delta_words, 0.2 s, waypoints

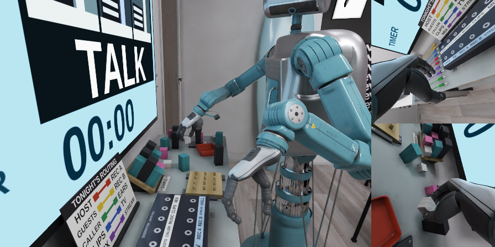R -4 394 1142, -20 94 27, -81 0 -58, 30, tips 15 23 124, 21 68 125, 5 68 126. L 133 316 432, 10 94 -33, 96 0 28, 58, tips 15 -10 124, 21 -83 125, 4 -84 125. Base. Camera 482, 0 27 96, 100 1 0

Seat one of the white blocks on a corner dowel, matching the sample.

R right 20 up 24 near 46 ccw 8 close 15t502525493i500484496m500491497 L right 0t500500500i500500500
